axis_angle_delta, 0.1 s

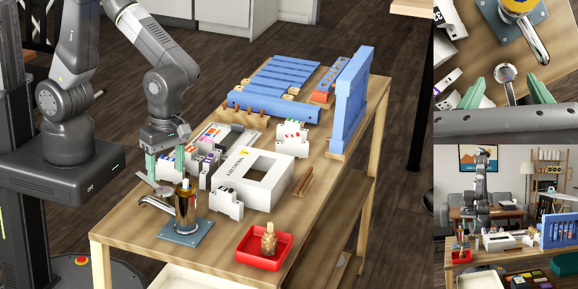R 457 -166 947, 0 0 -100, -46 -89 0, 68. Base. Camera 1131 -1415 1773, -35 81 -47, 91 41 2

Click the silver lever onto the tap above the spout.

position: -0.9 0.7 -1.6; rotation: 0.04 0.00 1.00 7.2
base: 0.0 0.0 0.0
